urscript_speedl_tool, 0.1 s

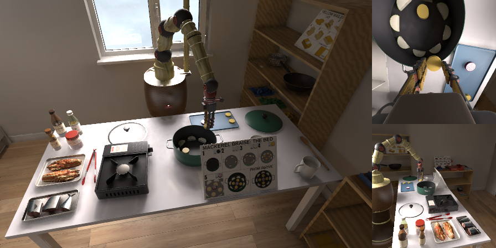R 136 856 1053, 0 100 0, -38 0 93, 43. Base. Camera 1022, 0 63 77, 100 1 0

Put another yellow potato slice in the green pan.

speedl(in_tool([0.131, -0.152, 0.003, -0.01, 0.01, 0.30]), a=5)
rq_move(176)
set_base([0.000, 0.000, 0.00])
